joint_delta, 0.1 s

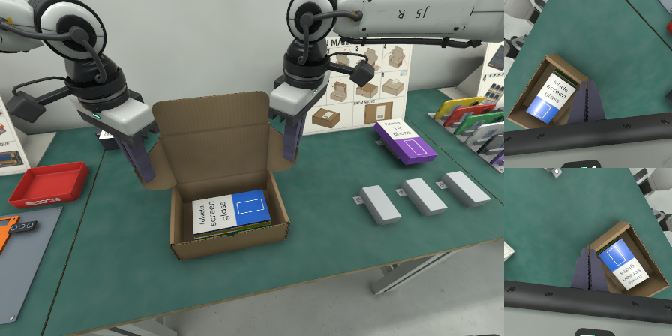R joints 111 30 -108 92 -72 82 11, 488 -140 177, 1 0 -100, -73 69 -1, 2. L joints 125 30 -126 99 -62 71 15, 467 159 177, 1 1 -100, 63 78 1, 2. Torso joints 350. Base. Camera 148 -10 518, 67 -9 -74, -13 -99 0

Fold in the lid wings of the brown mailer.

R524474474517526476767498 L505471503509515490766498 B500500500
